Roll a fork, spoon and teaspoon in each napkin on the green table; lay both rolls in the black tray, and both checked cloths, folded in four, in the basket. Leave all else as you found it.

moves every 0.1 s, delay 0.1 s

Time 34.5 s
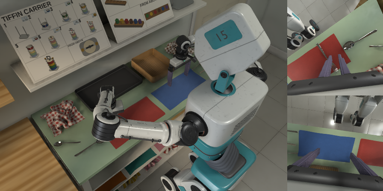C548 R556759517500600500424500436128e628694540 L464775443501600500403501477026e472678375

L487500489500518501500
L487500489500518500500
L486501489500518500500
L486501489499518500500e500508490
L487500489499518500500e500509490
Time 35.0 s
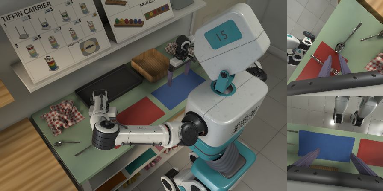C548 R556759517500600500424500436128e628694540 L456775437500600500401500511029e472681369

L487500489500518500500
L486500489500518501500
L486500489500518501500
L487500489500518500500
L487500489500518500500
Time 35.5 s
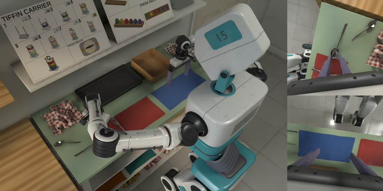C548 R556759517500600500424500436128e628694540 L449775431500600500410500544029e472685363

L486500489500518500500
L486500489500518500503
L487501489500518500500
L488502490500516501500
L490507492500513501500
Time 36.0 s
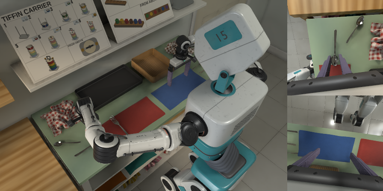C548 R556759517500600500424500436128e628694540 L441775425501600500430500572032e473688360

L492512494500510500500
L495515496499506500500
L498516499500503500500
L500513500e499498504
L500509500e499496505
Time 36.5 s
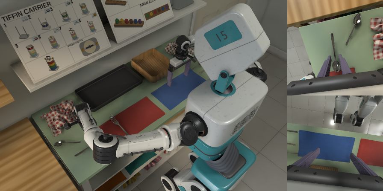C548 R556759517500600500424500436128e628694540 L438783422501600500441500580032e472690360

L500504500500500501500
hold
L500500500
hold
L500500500500500500497
L500501500
L500503500500500500493
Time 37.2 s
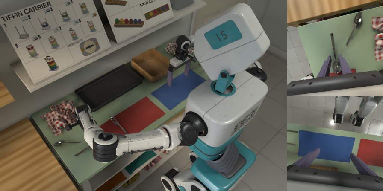C548 R556759517500600500424500436128e628694540 L438784422500600500441500581032e472689361

L500505501
L500507501500500500495
L500506500
L500504500
hold
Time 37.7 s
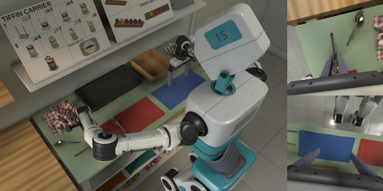C548 R556759517500600500424500436128e628694540 L438787423500600500441500581020e472689362

hold
hold
L500500500500500500493
hold
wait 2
L501500500500500500497
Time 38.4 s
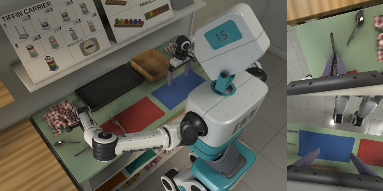C548 R556759517500600500424500436128e628694540 L438787423500600500441500581013e472689362

hold
L500500500500500500497
hold
L500500500500500500497
hold
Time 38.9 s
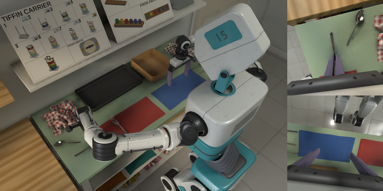C548 R556759517500600500424500436128e628694540 L439787423500600500441500581006e472689362

hold
L500500500500500500504
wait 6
L500495500
L500490500
L500483500
L500477500
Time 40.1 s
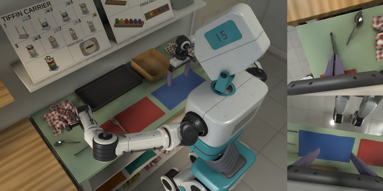C548 R556759517500600500424500436128e628694540 L439784423500600500441500581006e472689362

L502475502500497500500
L505477503500494499500
L507483506499490499500
L509489509499487500500
L511495510500485500500
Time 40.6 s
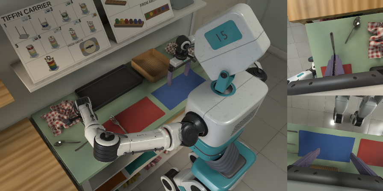C548 R556759517500600500424500436128e628694540 L441773425500600500432500573006e473686360

L512498510501484500500
L512500511500483500500
L512500511500483500500
L513500511500483499500
L513500511500482499500
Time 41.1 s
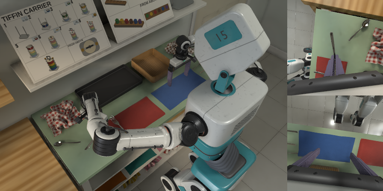C548 R556759517500600500424500436128e628694540 L447772431500600500412500548006e473682363

L513500511500482500500
L513500511500483500500
L512499511501483500500
L512500511501482500500
L512500512500482500500
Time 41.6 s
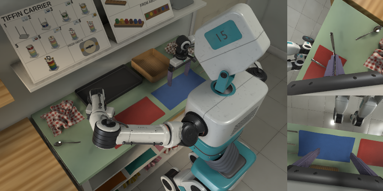C548 R556759517500600500424500436128e628694540 L454772437500600500401500516006e473679368

L513500511500483499500
L513499511500483499500
L512499511500483500500
L513500512500483500500
L513500511500482500500
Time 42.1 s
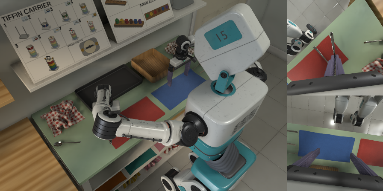C548 R556759517500600500424500436128e628694540 L461772443500600500401500483006e474675375

L512499511501482500500
L512499511501483500500
L513500511500483500500
L512500511500483500500
L511502510500484499500
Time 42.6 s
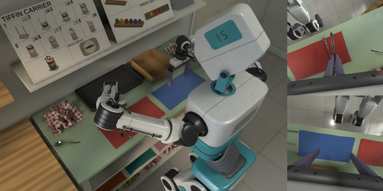C548 R556759517500600500424500436128e628694540 L468772449500600500413500451006e475671382

L510504509500487499500
L507508506500490500500
L504512504501494500500
L502516502501497500500
L501518501
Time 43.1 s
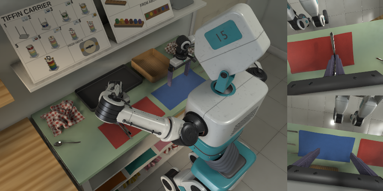C548 R556759517500600500424500436128e628694540 L472776453500600500424500435006e475669388

L500516500
L499513500
L500510500
L500506500
L500503500
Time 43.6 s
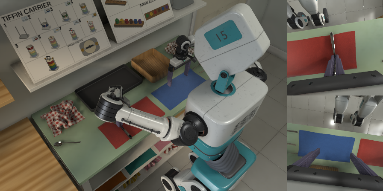C548 R556759517500600500424500436128e628694540 L473784453500600500424501435006e474672391

hold
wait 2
L500500500
L500501500500500500512
hold
L500501500
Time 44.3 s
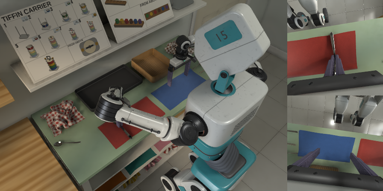C548 R556759517500600500424500436128e628694540 L473785453500600500424501435006e474673392

hold
hold
hold
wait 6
L500496500
L500492500500500500504
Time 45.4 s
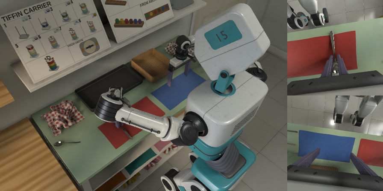C548 R556759517500600500424500436128e628694540 L473785453500600500424501435018e474673392

L500486500
L498481499499499500506
L493479497500496501500
L486481495500494501500
L477487491500491501500
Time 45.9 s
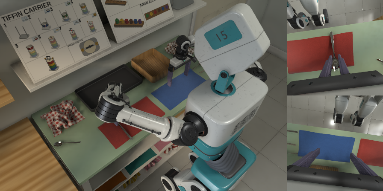C548 R556759517500600500424500436128e628694540 L471777452499600500426500433024e475670388

L469494489500488502500
L464499486501485502500
L460501484501483502503
L458502483501483503500
L459502484500483503500
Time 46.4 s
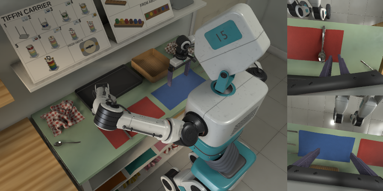C548 R556759517500600500424500436128e628694540 L454773445497600501444499417024e474671381

L459502484500483503500
L458502484501483503500
L458502484501483503500
L459502484501483503500
L459502484501483503500
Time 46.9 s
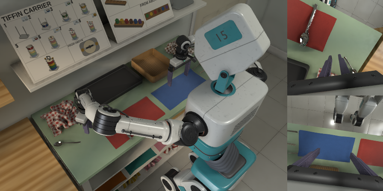C548 R556759517500600500424500436128e628694540 L431774437492600501474499403027e473675379

L459502484501483503503
L461503485500484503500
L464505486500485502500
L470509489501488502500
L478513492501491502500
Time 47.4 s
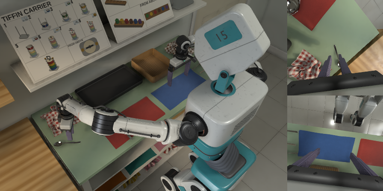C548 R556759517500600500424500436128e628694540 L409776428488599499505499400030e470682383

L487515495500495502500
L494515498500498501500
L498512500
L500509500
hold
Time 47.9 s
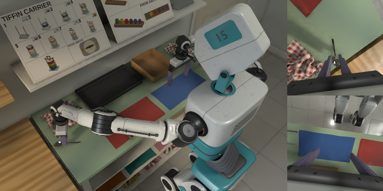C548 R556759517500600500424500436128e628694540 L403784426487599498514500401030e468688387

L500501500
hold
hold
L500502500500500500497
L500504500500500500493
L500506500e501498506
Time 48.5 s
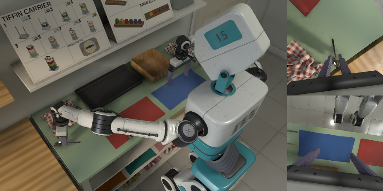C548 R556759517500600500424500436128e628694540 L403785426486599498514500401030e468689387

L500506499500500500495e501496509
L500505499e501497507
L500504499e501498504
L500502500
hold
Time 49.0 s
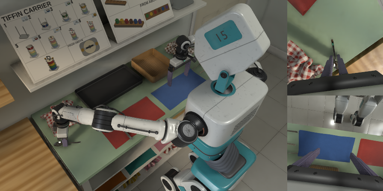C548 R556759517500600500424500436128e628694540 L403788425486599498514500401018e468688390

hold
hold
L500500500500500500493
hold
hold
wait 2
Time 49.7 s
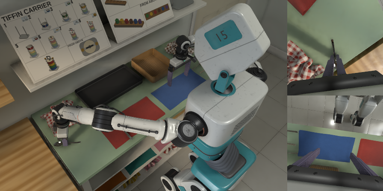C548 R556759517500600500424500436128e628694540 L403788425486599498514500401011e468688390

hold
L500500500500500500497
L500500500500500500497
L500500500500500500497
hold
hold
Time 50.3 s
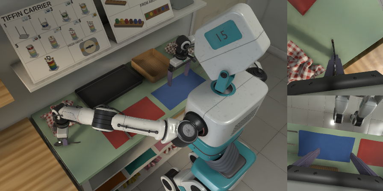C548 R556759517500600500424500436128e628694540 L403788425486599498514500401005e468688390

hold
hold
L500500500500500500504
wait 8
L501496500
L502490500
L504482499
L506476500
L511474502500502500500
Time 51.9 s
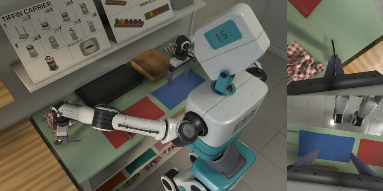C548 R556759517500600500424500436128e628694540 L404782425486599498514500401005e469685388

L516475504499505500500
L523480508499508500500
L529487512500511499500
L534494515500515499500
L538498517500517500500
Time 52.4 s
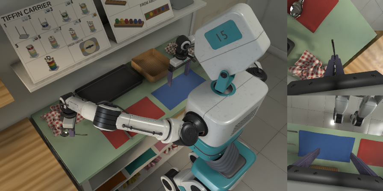C548 R556759517500600500424500436128e628694540 L416772430486599500499500400005e473674382

L539500518500517500500e508486496
L539500519500518499500e507487499
L540500518500518499500
L540500518500517499500
L539500518500517499500e501500495
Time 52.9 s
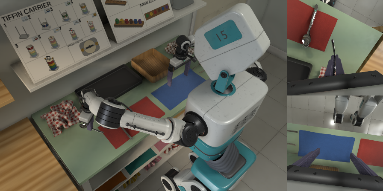C548 R556759517500600500424500436128e628694540 L438772439487599505466500406005e477667379

L539500518500518499500e500502496
L539500518500518500500e502497502
L540500518500517500500e500499503
L538501517500516499500e497504503
L534503515500515499500e498502506
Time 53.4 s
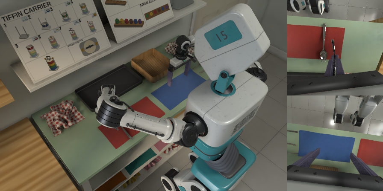C548 R556759517500600500424500436128e628694540 L459772449489599508437499422005e478665380

L527506512501513499500e499501509
L520509510501509500500e496506507
L512514506500505500500e492513504
L505517502
L501516500
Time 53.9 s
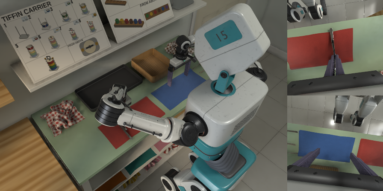C548 R556759517500600500424500436128e628694540 L471777454491599510424499435005e476669384

L500514500
L500510500
L500506500
L500503500
hold
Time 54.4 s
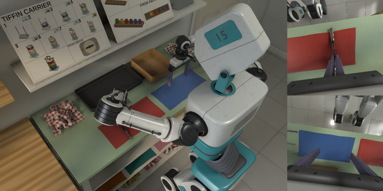C548 R556759517500600500424500436128e628694540 L471783454491599510424500435005e474671387

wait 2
L500500500
L500501500500501500509
hold
L500502500500500500510
L500501500500500500509
hold
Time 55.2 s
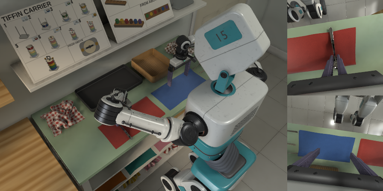C548 R556759517500600500424500436128e628694540 L471783454491599510424500435015e474672387

L500500500
hold
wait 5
L500497500
L500493500
L501487499
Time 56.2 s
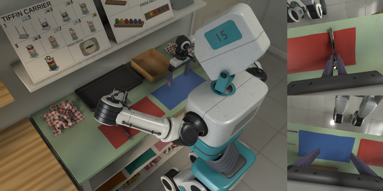C548 R556759517500600500424500436128e628694540 L471783454491599510424500435014e474672387

L502481498500500499505
L502473497498500498500
L503468496496500497511
L504467496495500496500
L504470496494500495504
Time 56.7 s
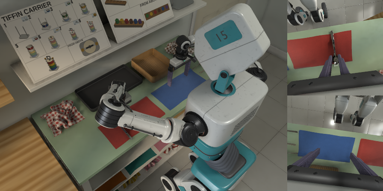C548 R556759517500600500424500436128e628694540 L472769453494600507424500435025e476668382

L502477497495500496500
L502485498496500497500
L501492499
hold
hold
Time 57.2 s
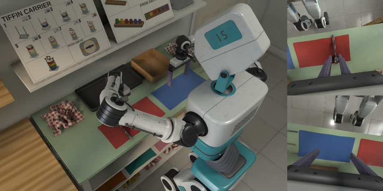C548 R556759517500600500424500436128e628694540 L473760452500600500424500435028e478665382

hold
R500500501500502500500
R500500501500505500496
R500501502500509500500
R500501502500512500492
R501501503500515500500
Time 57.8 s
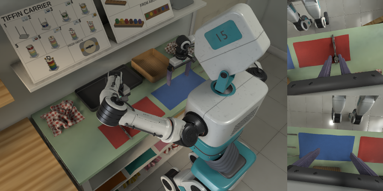C548 R556759518500600500417500444128e628694540 L473760452500600500424500435028e478665382

R501501504500517500488
R500501504500518500500
R500501504500518500496
R500501504500518500500
R501501504500518500496
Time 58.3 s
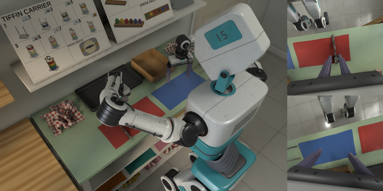C548 R557760520500600500404500474112e629695540 L473760452500600500424500435028e478665382

R501502504500518500500
R500502504500518500496
R500501504500518500500
R500501504500518500496e503497500
R501501504500519500500e503497500
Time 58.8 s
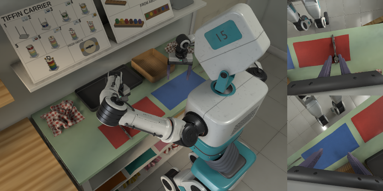C548 R557761522500600500400500508100e630695540 L473760452500600500424500435028e478665382

R501501504500519500495e502498500
R500501504500518500500
R500501504500518500496
R501501504500518500500
R501501504500518500496
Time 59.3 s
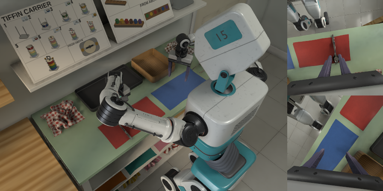C548 R557761524500600500410500543091e630694540 L473760452500600500424500435028e478665382

R500501504500518500500
R500502504500518500496
R501502503500518500500
R501501503501518500496
R500501504501518500500
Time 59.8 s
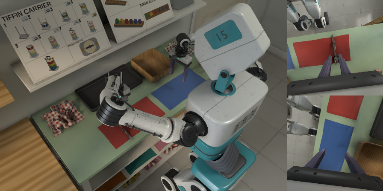C548 R558762526500600500430500572079e631694540 L473760452500600500424500435028e478665382

R500501504500518500495
R500501504500518500500
R500501504500518500496e502498500
R500501504500518500500e501495499
R501501504500518500496e503499500
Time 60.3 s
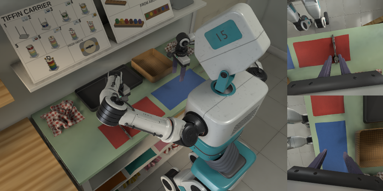C548 R558763528500600500459500591070e632694540 L473760452500600500424500435028e478665382

R501501504500518500500e502500500
R501501504500518500496 L500500500
R500501504500518500500
R500501504500518500495
R501502504500518500500
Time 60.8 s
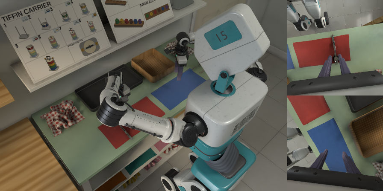C548 R558763530500600500493500600057e632693540 L473760452500600500424500435028e478665382

R501502504500518500496
R500501504500519500500
R500501503500519500497
R500501503500518500500
R501501504500518500497
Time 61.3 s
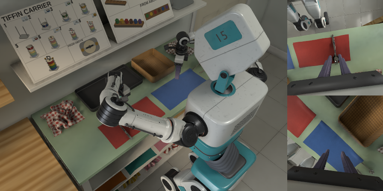C548 R558764532500600500528500596050e633693540 L473760452500600500424500435028e478665382

R501501504500518500500
R500501504501518500500
R500501504501518500500
R500501504500518500495e502497500
R501501504500518500500e501497500
